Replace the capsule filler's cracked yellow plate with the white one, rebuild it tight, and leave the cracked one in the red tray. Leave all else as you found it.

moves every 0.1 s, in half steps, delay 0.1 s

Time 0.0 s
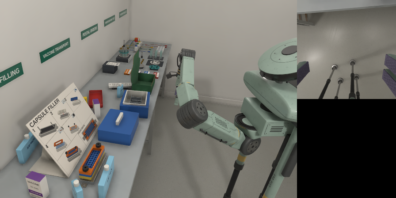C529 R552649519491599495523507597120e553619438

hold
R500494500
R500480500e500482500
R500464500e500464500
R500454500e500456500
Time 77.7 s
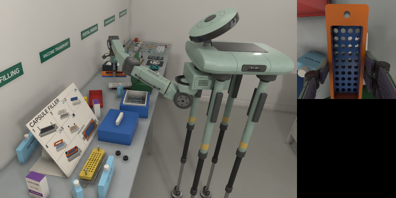C529 R451672656501600499485501599055e487625575

R522564535502496502500
R523562519
R522546509
R522530505
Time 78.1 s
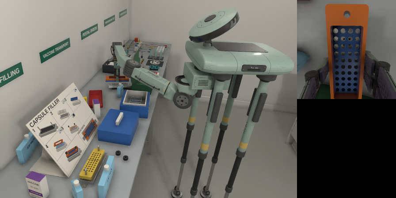C529 R456686662500600500483500599055e486631577

R522522503
R520520503
R512512501
hold
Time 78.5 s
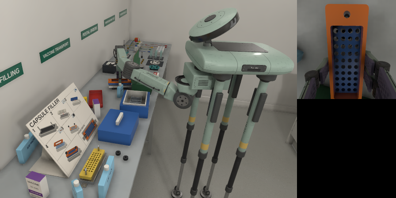C529 R460690662500600500483500599055e485632575

hold
R502504500
R504510500
R502510500
R500508500
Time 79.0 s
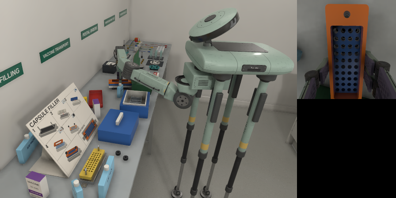C529 R460691662500600500483500599055e485633575

hold
R500502500500500500510
R500500500500500500508
hold
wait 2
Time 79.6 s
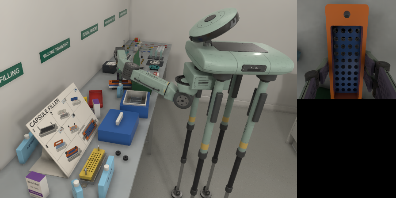C529 R460692662500600500483500599055e485633575

hold
hold
hold
hold
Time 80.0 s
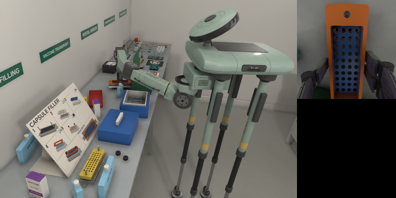C529 R460692662500600500483500599064e485633575

hold
R500468500
R500430500500498500500
R500400496502492500500
R495392484502484504500
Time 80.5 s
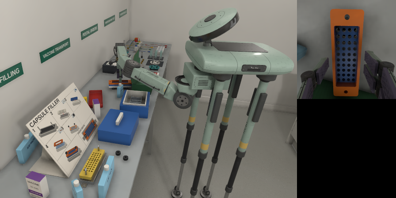C529 R460679662500600501481499598063e487627576

R482396455508480510500
R471412423515480517500e481446393
R461440394519480523500e468474353
R457462380521482525500e467508335
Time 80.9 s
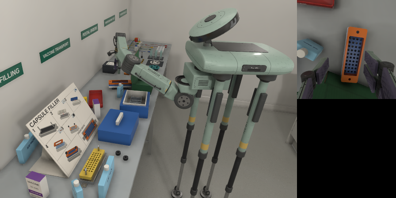C529 R454660646486599510467486593063e483617554

R457474378523482527500e481516337
R459478376521482529500e493528344
R463478373519482529500e510528351
R465478373517482529500e528518357
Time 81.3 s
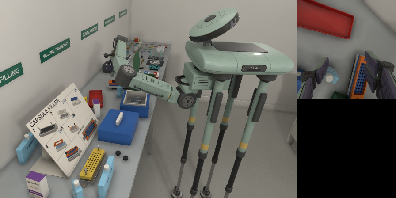C529 R446654619463590522461463584064e482622519

R466480369513482531500
R471482371509482528500
R472484369507480522500
R476486369503480516500
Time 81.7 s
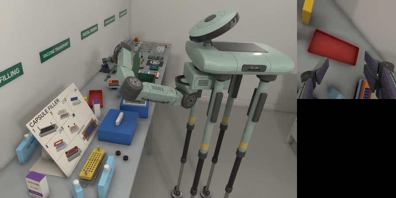C529 R439650590442578523459447574064e493625491

R480490363497480512500
R484494367494480506500
R486496364492480502500
R490500364492480500500
